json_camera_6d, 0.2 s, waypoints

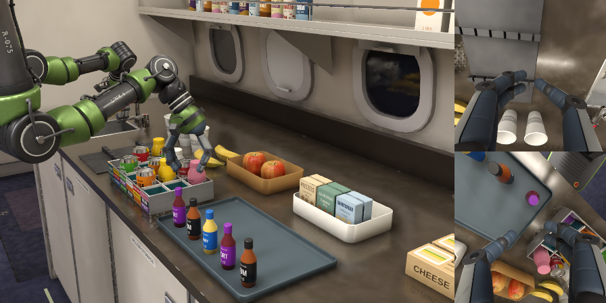R -97 35 1230, -1 95 33, -96 -10 25, 43, tips 0 -31 146, 12 30 147, -12 29 146. L -382 -124 1767, 1 95 32, -52 -27 81, 12, tips 0 15 145, 12 -14 147, -12 -14 146. Base. Camera 579, -1 -95 -32
{"right": {"position": [-0.097, 0.035, 1.230], "rotation": [-0.264, 0.312, -0.912, -0.964, -0.097, 0.246], "gripper": 0.043, "thumb": [0.000, -0.031, 0.146], "index": [0.012, 0.030, 0.147], "middle": [-0.012, 0.029, 0.146]}, "left": {"position": [-0.382, -0.124, 1.767], "rotation": [-0.851, 0.179, -0.493, -0.525, -0.270, 0.807], "gripper": 0.012, "thumb": [0.000, 0.015, 0.145], "index": [0.012, -0.014, 0.147], "middle": [-0.012, -0.014, 0.146]}, "base": [0.000, 0.000, 0.000]}

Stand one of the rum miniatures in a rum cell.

{"right": {"position": [-0.066, 0.056, 1.169], "rotation": [-0.281, 0.306, -0.910, -0.960, -0.092, 0.265], "gripper": 0.042, "thumb": [0.000, -0.030, 0.146], "index": [0.012, 0.030, 0.146], "middle": [-0.012, 0.029, 0.146]}, "left": {"position": [-0.382, -0.124, 1.767], "rotation": [-0.851, 0.179, -0.493, -0.525, -0.271, 0.807], "gripper": 0.012, "thumb": [0.000, 0.015, 0.145], "index": [0.012, -0.014, 0.146], "middle": [-0.012, -0.014, 0.146]}, "base": [0.000, 0.000, 0.000]}
